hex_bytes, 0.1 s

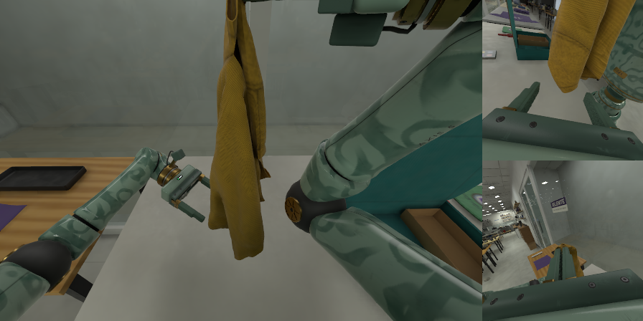R 16 -18 241, -85 4 52, 52 1 85, 3. L -83 408 316, 84 35 -42, -45 0 -90, 85. Base. Head 0 39. Camera 591, 0 63 78, 100 0 0

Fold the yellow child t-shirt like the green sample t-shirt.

800800800800800800FE38047F78198008008003A2800800800800800
